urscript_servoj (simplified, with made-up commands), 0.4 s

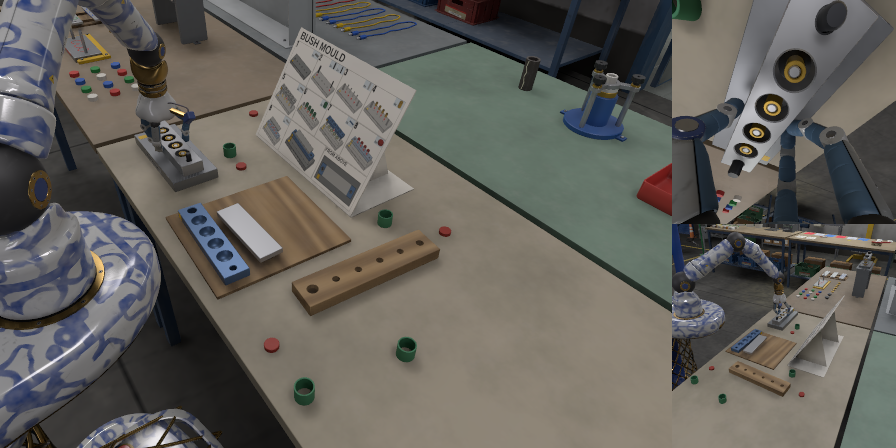R joints -42 51 -2 86 12 36 -137, 472 386 56, 4 15 -99, -98 19 -1, 35, tips 0 -57 146, 7 8 146, -4 8 147. Torso joints 576. Base. Camera -31 -622 707, 58 50 -64, 68 -73 3
servoj([-0.7360, 0.8969, -0.0361, 1.5017, 0.2062, 0.6234, -2.3970])
rq_move(192)
set_thumb([0.000, -0.057, 0.146])
set_index([0.007, 0.008, 0.146])
set_middle([-0.004, 0.008, 0.147])
set_torso([0.576])
set_base([0.000, 0.000, 0.0000])

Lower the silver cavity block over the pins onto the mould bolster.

servoj([-0.7402, 0.8702, -0.0406, 1.5110, 0.1982, 0.6390, -2.3882])
rq_move(150)
set_thumb([0.000, -0.068, 0.146])
set_index([0.024, 0.015, 0.146])
set_middle([-0.020, 0.014, 0.146])
set_base([0.000, 0.000, -0.0002])
